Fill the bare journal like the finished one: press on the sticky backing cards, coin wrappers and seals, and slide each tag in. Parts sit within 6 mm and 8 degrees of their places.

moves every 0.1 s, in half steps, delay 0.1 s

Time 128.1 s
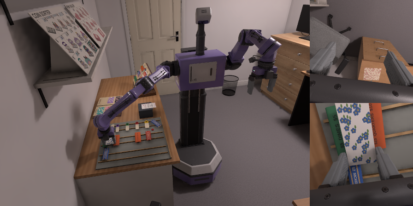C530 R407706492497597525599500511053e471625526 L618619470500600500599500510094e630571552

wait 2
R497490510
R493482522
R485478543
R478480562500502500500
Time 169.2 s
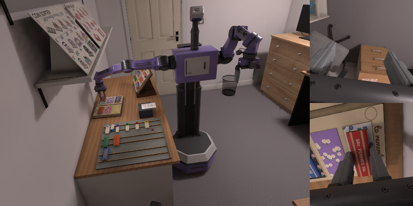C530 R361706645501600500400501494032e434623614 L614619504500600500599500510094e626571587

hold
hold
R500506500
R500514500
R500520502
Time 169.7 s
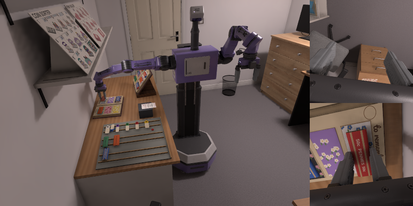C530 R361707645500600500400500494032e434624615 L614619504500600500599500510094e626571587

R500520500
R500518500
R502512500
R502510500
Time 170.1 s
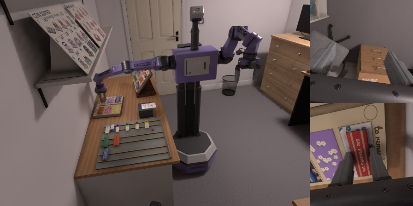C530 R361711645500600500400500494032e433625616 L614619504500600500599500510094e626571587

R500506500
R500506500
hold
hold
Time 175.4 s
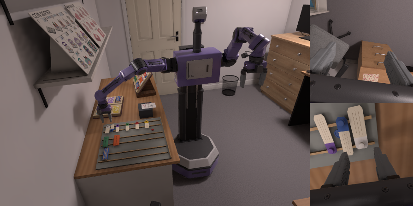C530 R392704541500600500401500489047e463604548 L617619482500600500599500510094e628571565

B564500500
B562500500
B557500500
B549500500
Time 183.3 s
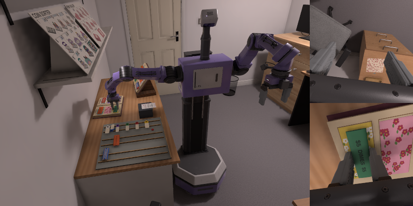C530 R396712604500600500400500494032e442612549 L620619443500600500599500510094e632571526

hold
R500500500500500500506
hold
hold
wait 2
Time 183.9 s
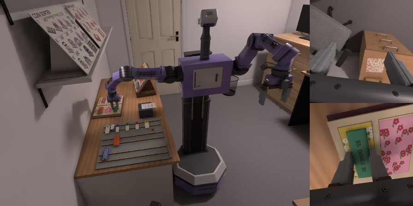C530 R396712604500600500400500494033e442612549 L620619443500600500599500510094e632571526

hold
hold
R500492500
R500482500500500500511
R501468486
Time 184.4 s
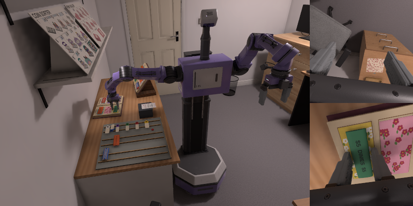C530 R396711603500600500400500494048e442612548 L620619443500600500599500510094e632571526

R503458462
R505458429
R505466401
R504480381
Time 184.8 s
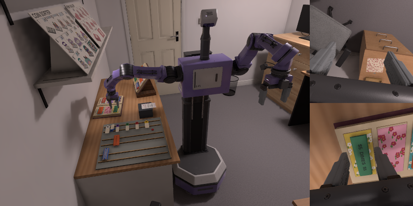C530 R397704595500600500400500494049e446604541 L620619444500600500599500510094e632571526

R505492373
R505498373
R505500373500498500500
R505500373
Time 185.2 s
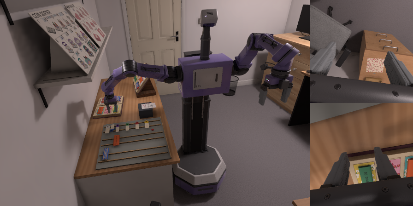C530 R398702572500600500400500494049e453597531 L620619443500600500599500510094e632571526

R507500371e538488447
R507498371e538494449
R505498373e539498451
R505500373e535504455
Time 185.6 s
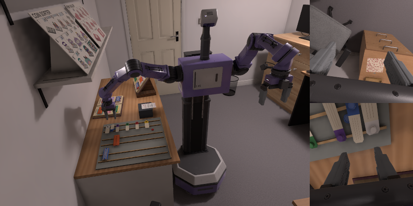C530 R399702549500600501400500493049e460595521 L620619443500600500599500510094e632571526

R505500373498498500500e533506458
R505500371
R505498371
R505498373
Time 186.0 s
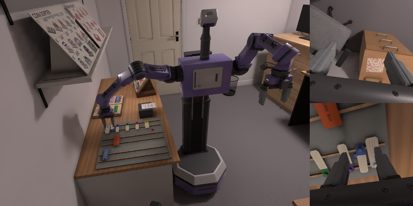C530 R400702525500600500400500493049e466597514 L620619443500600500599500510094e632571526

R505498373
R505500373e522528468
R505500373e518534471
R505500377e514536475
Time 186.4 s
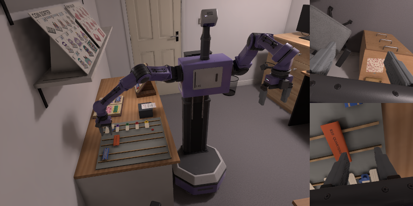C530 R400702502500600500400500492049e471602508 L620619443500600500599500510094e632571526

R506502385e509538479
R505502401500498500500e503538484
R504504417e499538488
R502504438
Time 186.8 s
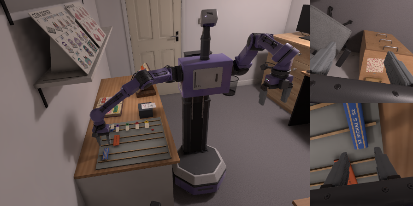C530 R401703482500600501400500492049e472609505 L620619443500600500599500510094e632571526

R501506456498500500500
R500504476
R501502490
hold
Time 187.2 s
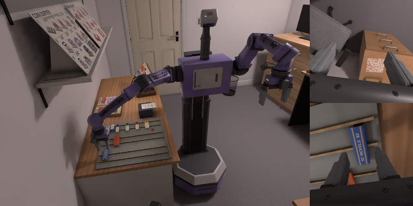C530 R402704474500600500400500492049e471612504 L620619443500600500599500510094e632571526

hold
hold
R500518504500500500495
R502538506
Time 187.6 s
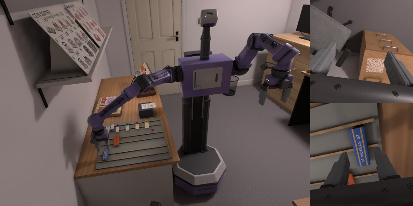C530 R402704474500600500400500492044e471612504 L620619443500600500599500510094e632571526

R503548508
R502542504
R500532502
R500522500
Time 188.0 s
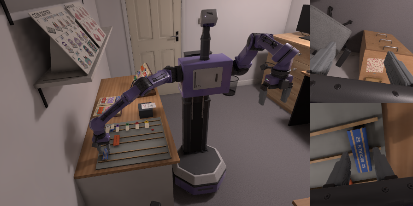C530 R402712475500600500400500492044e470617504 L620619443500600500599500510094e632571526

R500512500
R500506500
R500502500
hold
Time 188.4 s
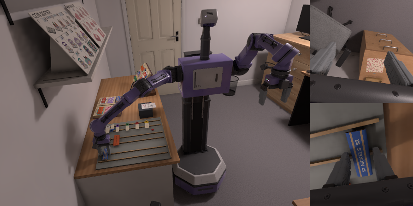C530 R402714475500600500400500492044e469618504 L620619443500600500599500510094e632571526

hold
R500498500500500500486
hold
hold
R500500502
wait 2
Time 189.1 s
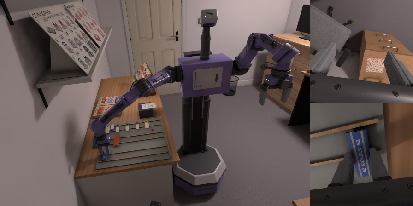C530 R402714475500600500400500492032e469618504 L620619443500600500599500510094e632571526

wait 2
R500486500
R500470504500496500500
R497452520500484500500
R495444542500470500500
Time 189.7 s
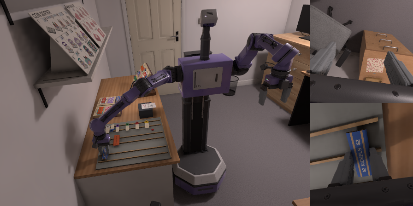C530 R402711475500600500400500490032e470614504 L620619443500600500599500510094e632571526

R487450575500450500500e501442514
R483464597500432500500
R480482614500422500500
R480494616500418500500
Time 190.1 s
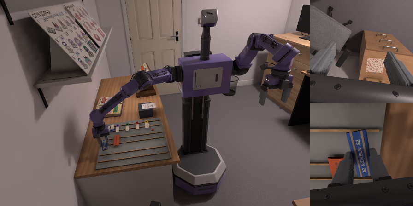C530 R399702489500600499409500458032e469604508 L620619443500600500600500510094e632572526

R480500618502418500500
R482500616502418500500
R482500616502418500500e467476546
R482500616500418500500e467480548
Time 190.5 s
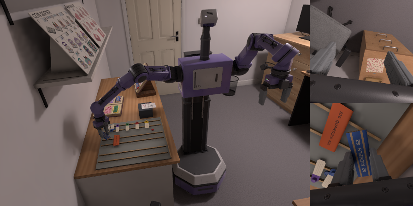C530 R396702510500600499442499419032e463597517 L620619443500600500600500510094e632572526

R480500616500418500500
R480500616500418500500
R480500616502418500500
R480500616502418500500
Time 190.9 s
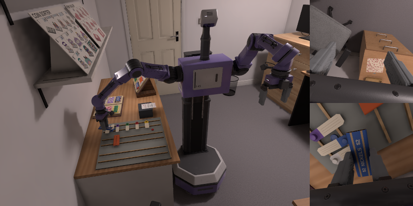C530 R392702532500600499490499401032e456594527 L620619443500600500599500510094e632572526

R480500618502418500500
R480500616500418500500
R480502616500418500500e472506556
R480502616500418500500e475520540
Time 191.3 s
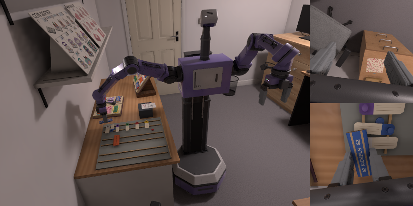C530 R388702553500600499540499409032e450594539 L620619443500600500599500510094e632572526

R480500616500418502500e476532526
R480500616500418502500e475542522
R480500616500418502500e474548524
R480502614502418502500e472552532
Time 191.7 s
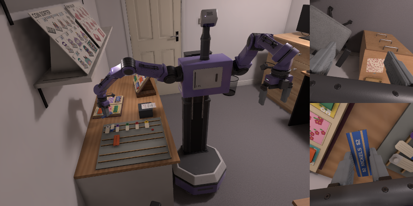C530 R385703574500600499580499441032e446601544 L620619443500600500599500510094e632572526

R480504608502422502500e474556534
R481508600500430502500e476560536
R486510585500440500500
R489512569500452500500
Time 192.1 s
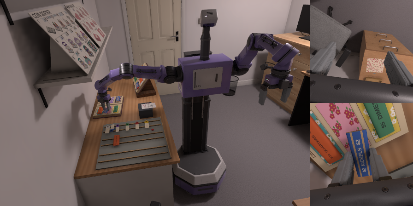C530 R381704594500600499599500484032e441612551 L620619443500600500599500510094e632571526

R491514547500466502500
R494514530500478502500
R499510516500488502500
hold
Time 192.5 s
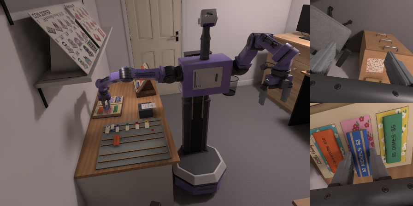C530 R380706602500600499600500505032e440618555 L620619443500600500599500510094e632571526

hold
hold
R500506500
R502514502502502500500
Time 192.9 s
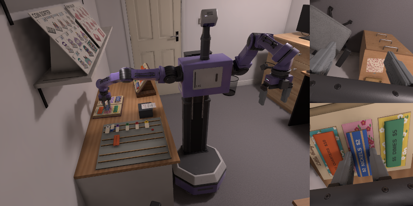C530 R380707603500600499600500506032e440618555 L620619443500600500599500510094e632571526

R502520502
R502522500
R500518500
R502514500
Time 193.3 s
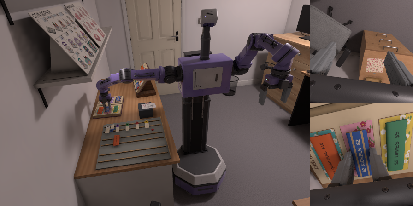C530 R380710603500600500600500506032e440619556 L620619443500600500599500510094e632571526

R500508500
R500506500
R500506500
hold
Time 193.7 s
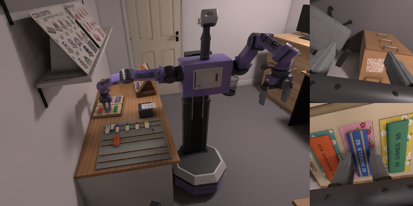C530 R380711603500600500600500506032e440620556 L620619443500600500599500510094e632571526

hold
R498502500
hold
hold
hold
R500500500
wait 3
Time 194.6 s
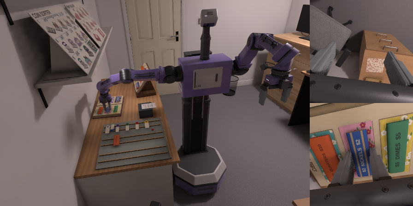C530 R380711603500600500600500506032e440620556 L620619443500600500599500510094e632571526

R500500500500500500507
hold
hold
hold
R500498500
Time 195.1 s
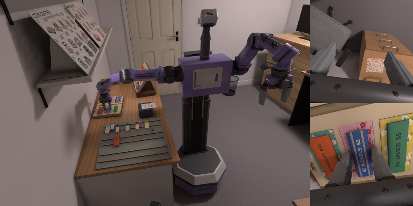C530 R380711603500600500600500506039e440620556 L620619443500600500599500510094e632571526

R500488500
R502474496500500500516
R510462477
R519458453
R528464420500498500500
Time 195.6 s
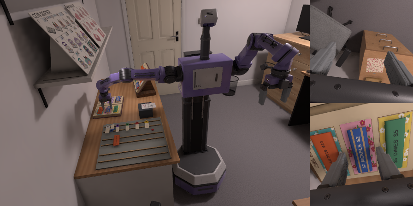C530 R381707601500600500600500505055e441614552 L620619444500600500599500510094e632571526

R535474399
R540486385500498498500
R542496381500498498500
R542500381
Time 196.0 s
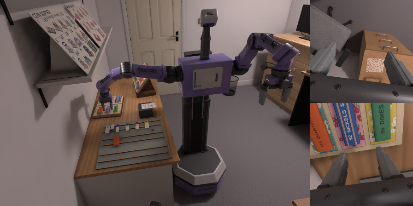C530 R387702582499600500600501507055e447601541 L620619443500600500599500510094e632571526

R542500383500496498500
R542500383
R542500383e544472443
R542500383498498500500e546478443
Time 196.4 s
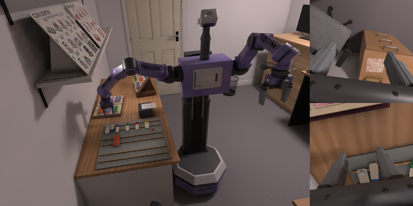C530 R395702561500600501600500508055e455594531 L620619443500600500599500510094e632571526

R542500383
R542500383
R542498383500498498500
R540498383
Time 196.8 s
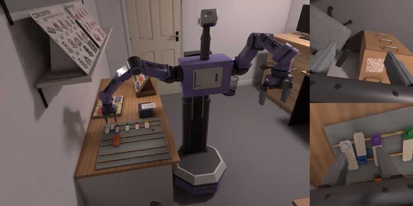C530 R402702539499600500600501509055e463591521 L620619443500600500599500510094e632571526

R540500383500496500500e549498452
R536502391e547504455
R535502401e541506461
R530504416e532506470
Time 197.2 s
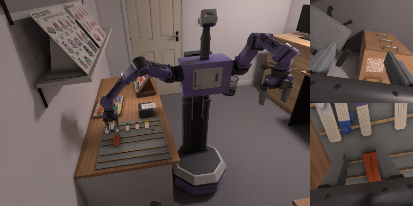C530 R409703518500600501599500511055e472591513 L620619443500600500599500510094e632571526

R523504432e524506476
R517506453e515508485
R510504467498498498500e509506491
R507502483e504504496
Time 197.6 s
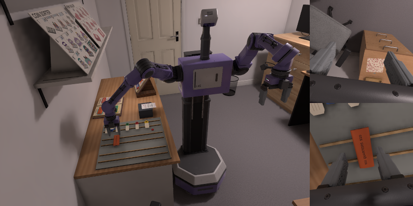C530 R413703506500600500599500511055e476592509 L620619443500600500599500510094e632571526

R504500494e502500498
R502500500500500500500
hold
hold
R500520504500500500495
